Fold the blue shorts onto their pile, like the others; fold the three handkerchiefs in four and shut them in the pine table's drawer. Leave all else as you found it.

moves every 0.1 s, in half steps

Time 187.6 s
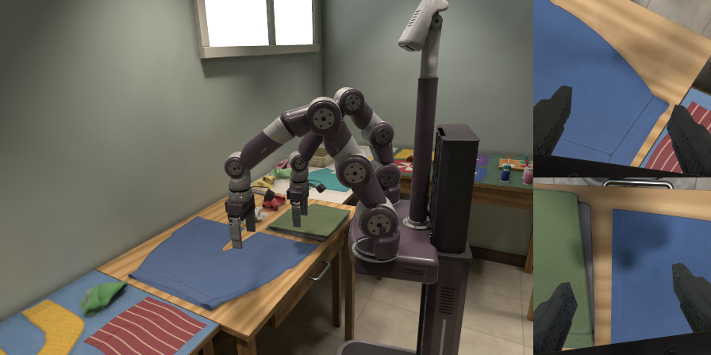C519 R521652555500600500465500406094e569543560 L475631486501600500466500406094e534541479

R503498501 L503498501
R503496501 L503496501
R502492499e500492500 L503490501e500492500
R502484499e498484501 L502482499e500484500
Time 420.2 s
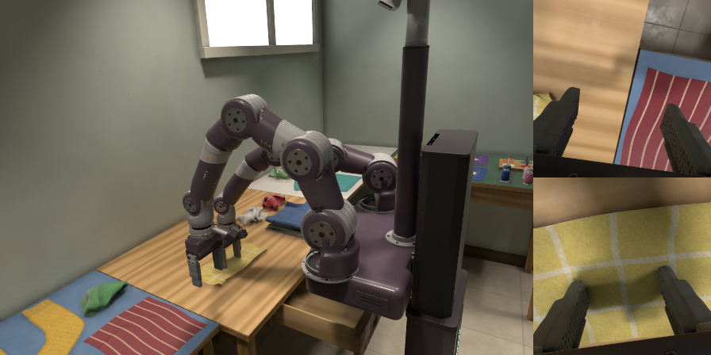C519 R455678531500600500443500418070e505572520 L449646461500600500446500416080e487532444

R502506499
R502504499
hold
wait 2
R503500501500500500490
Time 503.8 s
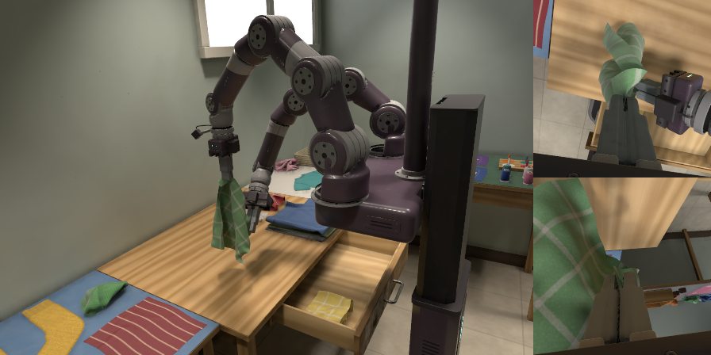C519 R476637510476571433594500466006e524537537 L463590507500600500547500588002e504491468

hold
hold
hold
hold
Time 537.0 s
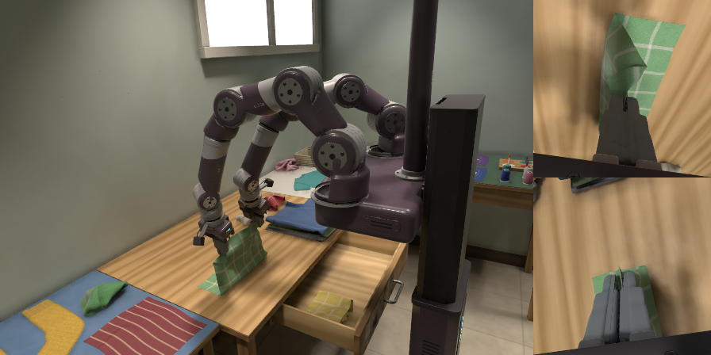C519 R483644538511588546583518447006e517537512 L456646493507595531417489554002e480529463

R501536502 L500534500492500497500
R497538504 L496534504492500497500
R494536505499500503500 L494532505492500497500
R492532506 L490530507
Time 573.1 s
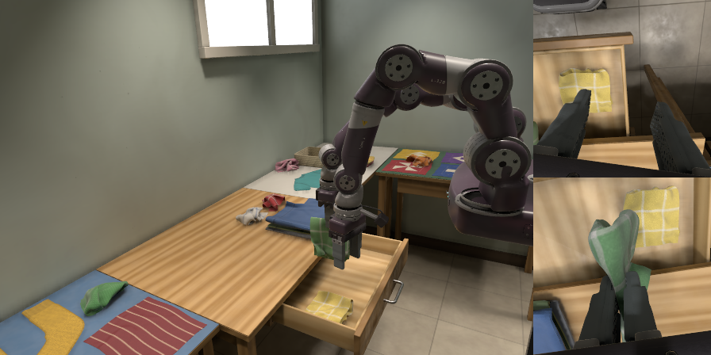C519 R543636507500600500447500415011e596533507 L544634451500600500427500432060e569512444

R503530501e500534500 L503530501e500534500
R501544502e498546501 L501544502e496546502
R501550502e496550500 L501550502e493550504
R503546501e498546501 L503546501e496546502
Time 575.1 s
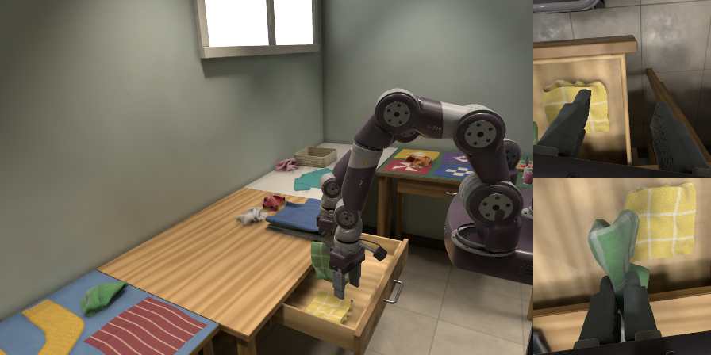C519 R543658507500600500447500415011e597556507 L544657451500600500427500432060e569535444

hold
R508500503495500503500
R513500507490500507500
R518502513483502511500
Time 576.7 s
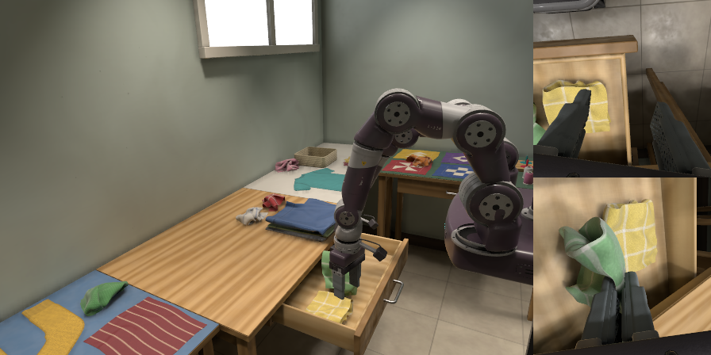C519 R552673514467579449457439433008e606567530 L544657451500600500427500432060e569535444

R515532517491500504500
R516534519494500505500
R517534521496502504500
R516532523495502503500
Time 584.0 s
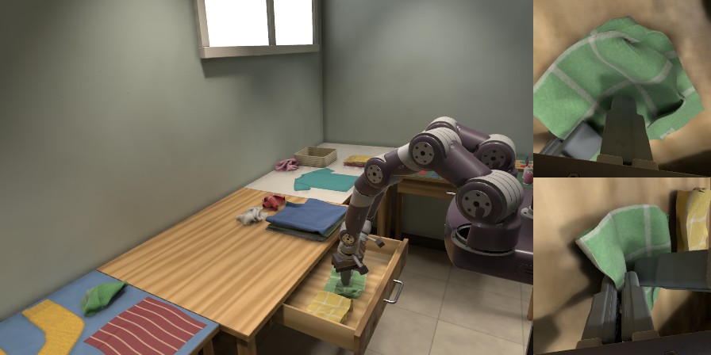C519 R562699529462571441462429441008e612596546 L556701521497598521402502479000e577583484

L482498496504500504500
L478498496505500506500
L475498495505498506500
L475498495504498504500
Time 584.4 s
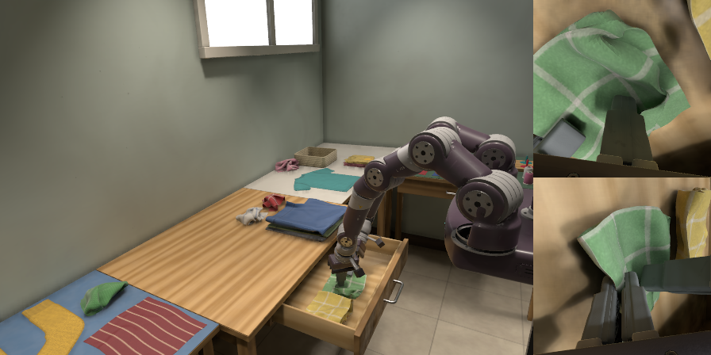C519 R562699529462571441462429441008e612596546 L552701520493597524402499479000e577584481

L478500496503500505500
L478500496504500507500
L478500496504500509500
L479500495504498509500
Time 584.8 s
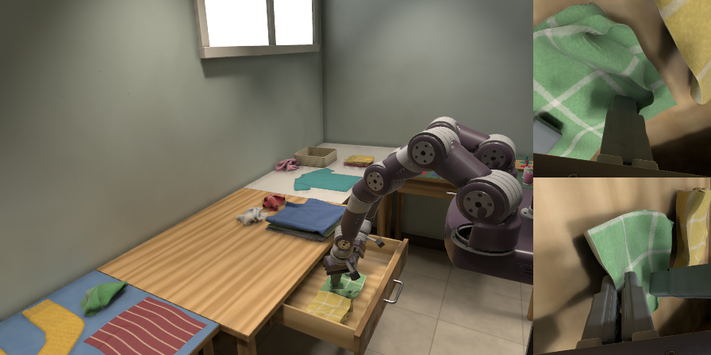C519 R562699529462571441462429441008e612596546 L546701520489596527402495479000e576586478

L479500495504498509500
L478500496504500509500
L476500496504500507500
L474500497504498507500
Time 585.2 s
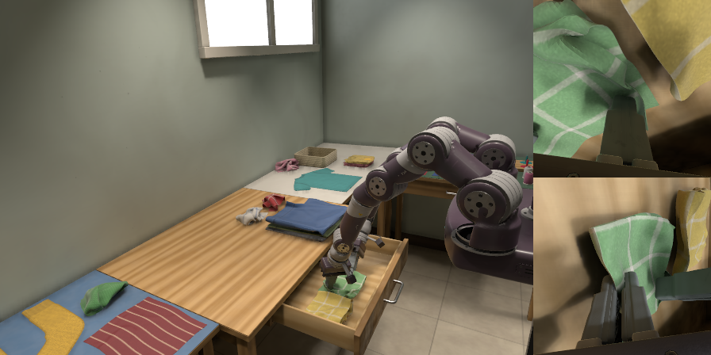C519 R562699529462571441462429441008e612596546 L541702519483594529403490478000e576588475

L476500496504498507500
L478498496504498509500
L481498494504500509500
L485496492504500507500
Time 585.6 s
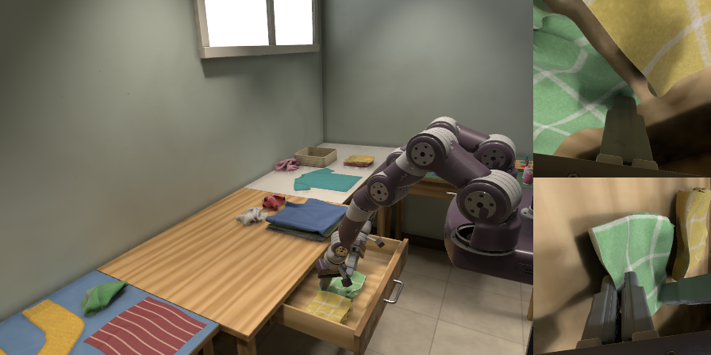C519 R562699529462571441462429441008e612596546 L536702518477592532404485476000e576591472

L491488491
L495478489
L497466490
L499458489
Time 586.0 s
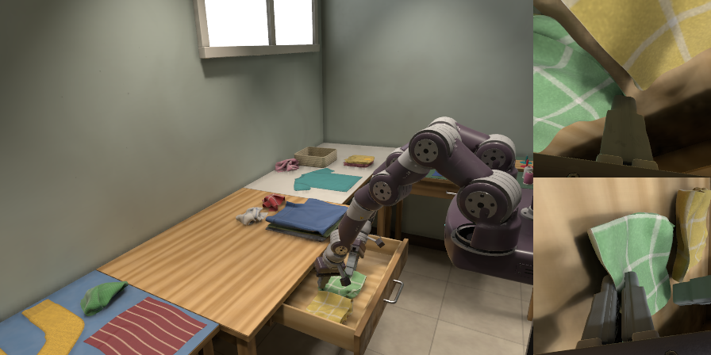C519 R562699529462571440462429441008e612596546 L534698516476591533404483476000e577588470

L500454487497498499500
L501454484494498496500
L505454479491496491500
L511452472487494488500
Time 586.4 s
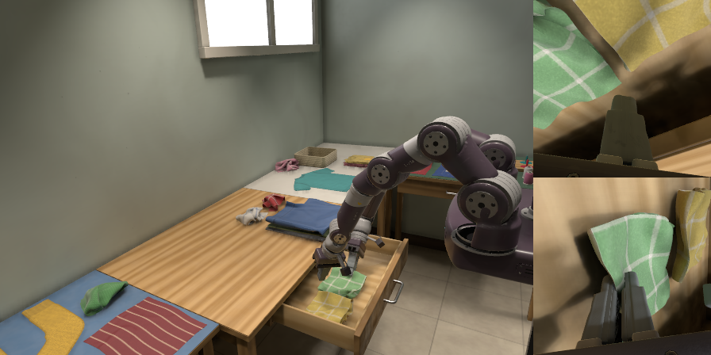C519 R562699529462571440462429441008e612596546 L534688513478593529404485475000e575576471

L517448467487494487500
L521446462487494487500
L523450462487494488500
L522456464487494488500
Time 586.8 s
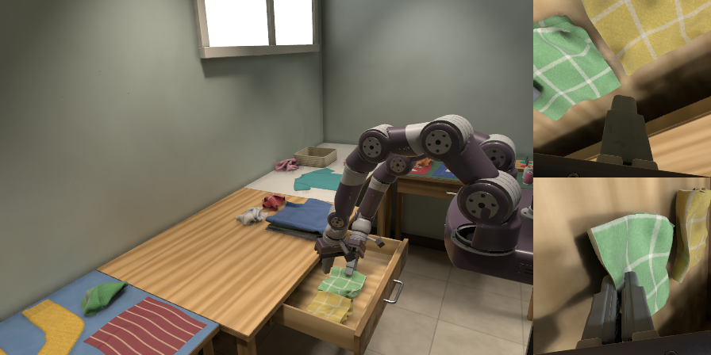C519 R562699529462571440462429441008e612596546 L538677506485597520405491472000e570559474

L517464471489496492500
L513476478493498495500
L507486487
L504494494
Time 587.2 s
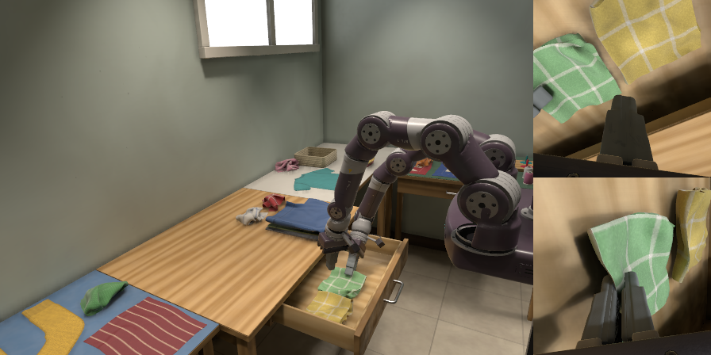C519 R562699529462571440462429441008e612596546 L541671502489598514405494470000e569551474

L501498497499500498500
L502500499
hold
hold
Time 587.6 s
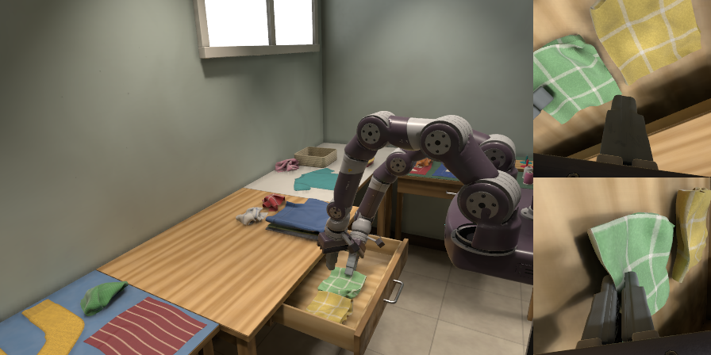C519 R562699529462571441462429441008e612596546 L541671501490598514405494470000e569551474

hold
R502498499500500500516
R502496499
hold
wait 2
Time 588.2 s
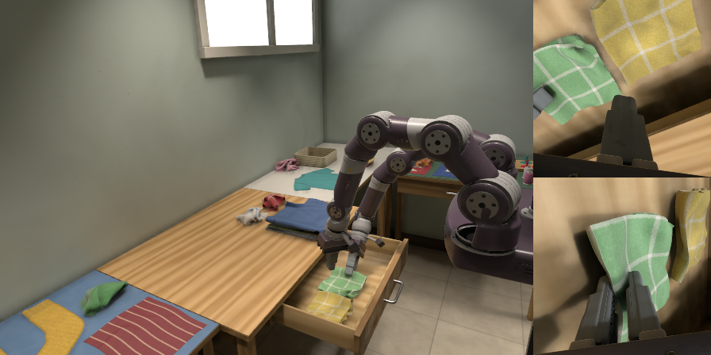C519 R563698529462571440462429441015e612596546 L541671502490598514405494470000e569551474

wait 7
R499498498
hold
R501498497
hold
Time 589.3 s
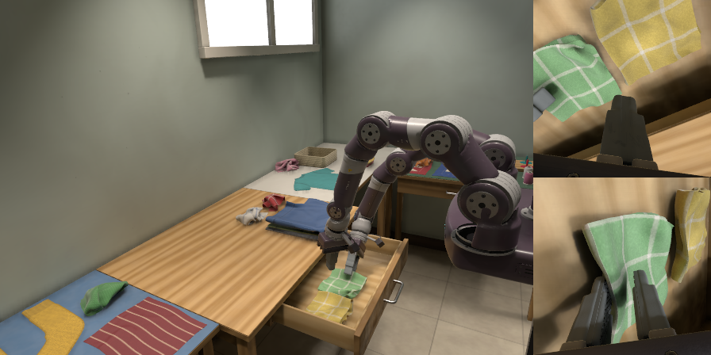C519 R562698529462571440462429441024e612596546 L541671502490598514405494470000e569551474

hold
R504498504
R507498510 L501498497
R513496516
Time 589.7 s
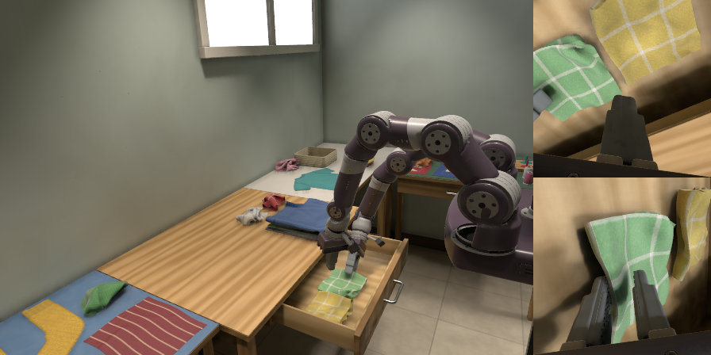C519 R563698531462571440462429441024e612596546 L541671501490598514405494470000e569551474

R516494519 L502496495
R515492521 L502494495
R515492521 L502494495
R514490520 L501494493
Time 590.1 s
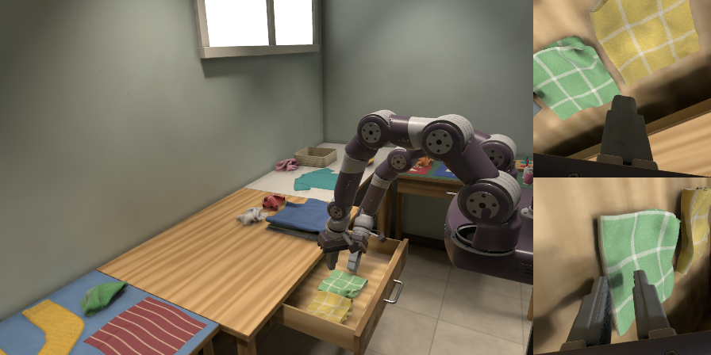C519 R566697535462571440462429441024e614595550 L541671501490598514405494470000e569551473

R513488518500500500503 L502494490500498500510
R513484518504500498500 L504490489499494498506
R516478519509500496500 L506486486498488496500
R516464519510500493500 L511476481496482496505
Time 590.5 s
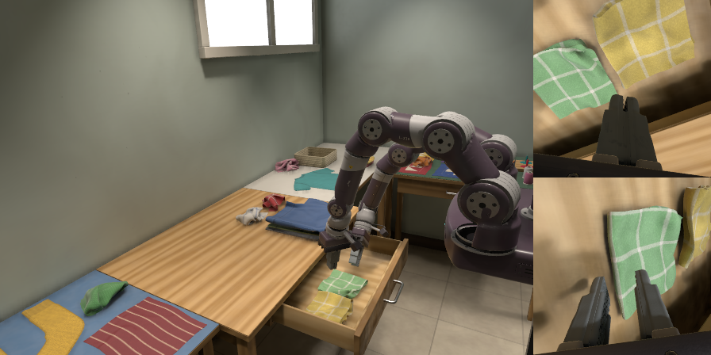C519 R570693540463574444460432438027e616590552 L542668498491599512407496464003e569549472

R519454515512500492500 L516468479495480494507
R519444515512500492500 L518462478496478493500
R520440513512498492503 L519460475496478493504
R521440512515498490500 L519462475496480493500
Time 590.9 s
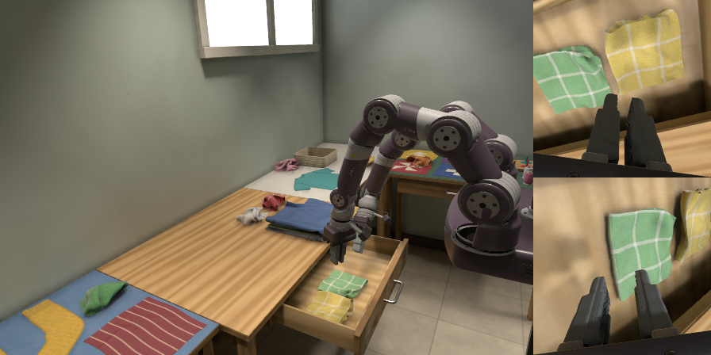C519 R574681544467581451456441432030e618575551 L545660493494599508414499449012e572541469

R523442511518498487500 L518464478497480495504
R526442507520498486500 L519466479496480496500
R530440505523500484500 L521466480496480496504
R534438505523500484500 L521466480498480496500
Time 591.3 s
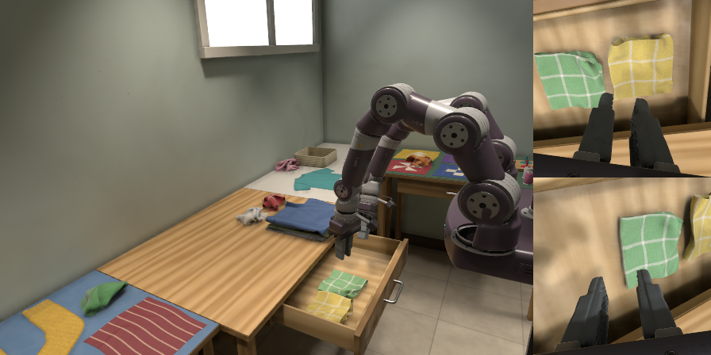C519 R580668546476591465451458424030e620558546 L550653489496600505423500437020e576534466

R537436502523498484500 L521466480498480496504
R542434499525498483500 L523466479496480496500
R543432496525500483500 L523464479496480496504
R547430495522500482500 L523464479498480496500
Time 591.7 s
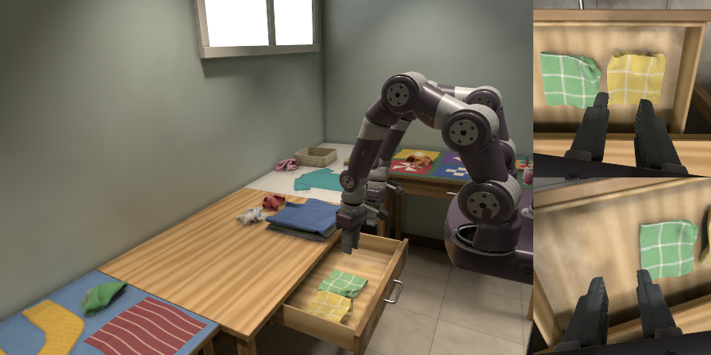C519 R588654546487598482447478418030e625540537 L554645485498600502433500425028e581527462

R548430494522500482500 L525466479498480496503
R546434493521500485500 L524468481496482497500
R540442491518500487500 L521472485496486497500
R532454493514500488500 L516478487498488496500
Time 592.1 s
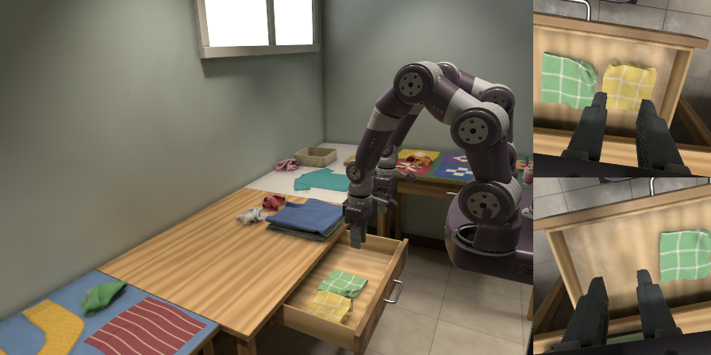C519 R597642545496600495446494416030e632526528 L559639481499600500443500418031e586522458

R522468496509500491500 L512486492499492498500
R512484496504500496500
R505494497 L504498498
hold
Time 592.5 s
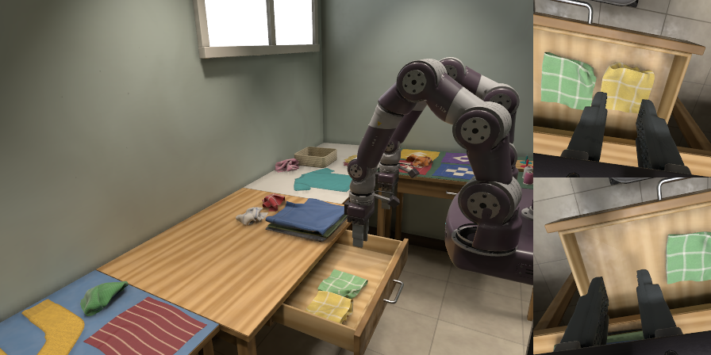C519 R600638544499600500445499416030e635523525 L560637480500600500446500416031e587520456

hold
R502494499 L501494497
R502484499e500488500 L501484497e498486501
R502470499e498472501 L502470499e496472502
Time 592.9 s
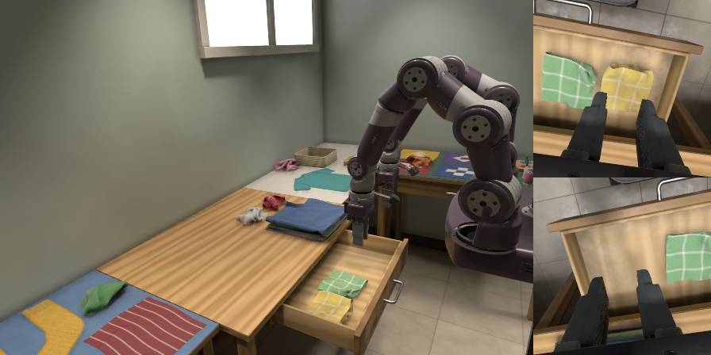C519 R600635544499600500445499416030e636522525 L560635480500600500446500416031e587519456

R502458499e498460501 L500458500e498462501
R502450499e504456498 L500448500e503456496
R502450499e503456496 L502450499e503456496
R501452497e501458497 L504454498e502458499
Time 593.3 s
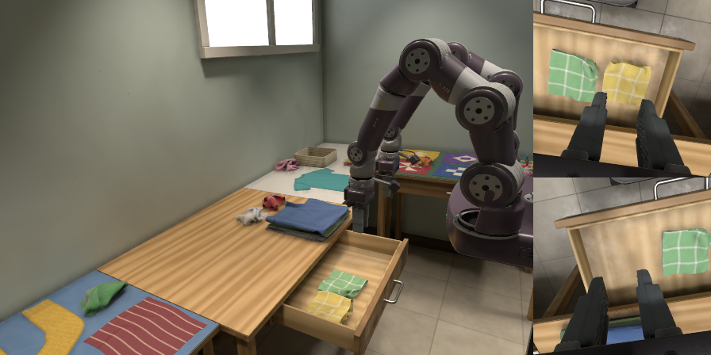C519 R600626544499600500445499416030e636512525 L560626480500600500446500416031e588510456

R501456497e497460499 L502456499e500460500
R502460499e496462502 L502458499e498460501
R502460499e498460501 L502458499e498460501
R502458499e498460501 L502458499e498460501
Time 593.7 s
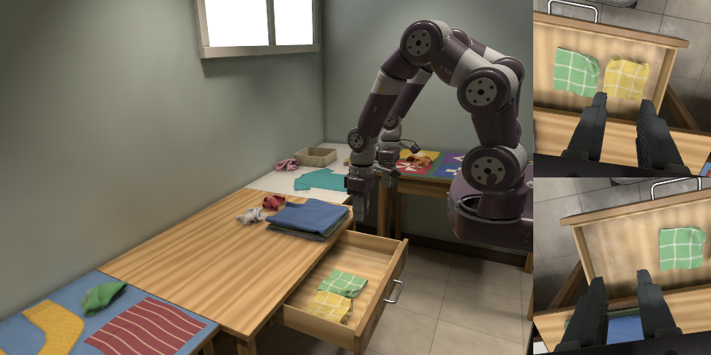C519 R600617544499600500445499416030e636503525 L560617480500600500446500416031e588500456

R502456499e500458500 L502458499e500460500
R502458499e500460500 L502458499e498460501
R504466498e495464503 L502466499e496464504
R502480499e491476504 L501480497e492476506
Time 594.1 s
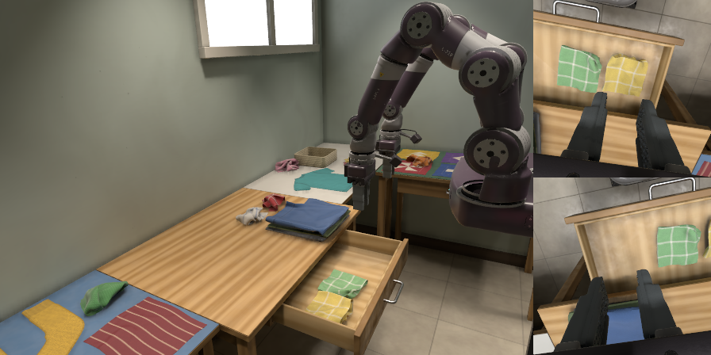C519 R600608544500600500445499416030e636494525 L560608480500600500446500416031e588492456

hold
L502498499
hold
hold
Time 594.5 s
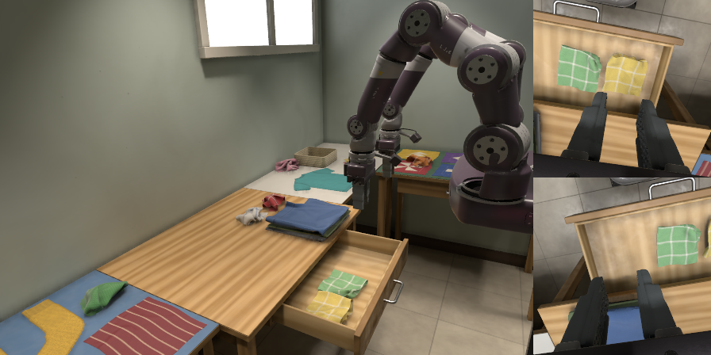C519 R600608544500600500445499416030e635493526 L560608480500600500446500416031e587491456

hold
B500499500
B501495500
R502498499 B503490500
